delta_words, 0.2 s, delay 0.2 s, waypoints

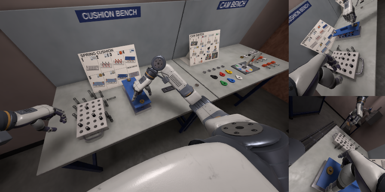R -17 449 376, 0 100 0, -91 0 -41, 70, tips 15 -11 123, 15 104 124, 6 43 76, -10 40 66, -22 39 60. L -371 394 175, 0 100 -1, -36 0 -93, 25, tips 15 -27 124, 24 -67 125, 6 -67 126, -10 -40 66, -21 -39 59. Base. Camera 587, 0 76 65, 100 0 0

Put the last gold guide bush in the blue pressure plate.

R left 4 up 1 away 8 cw 7 close 4t500502501i500499500m500501499r500500500l500500500 L cw 1 open 1t500500500i500500500m500500499r500500500l500500499 B500500500
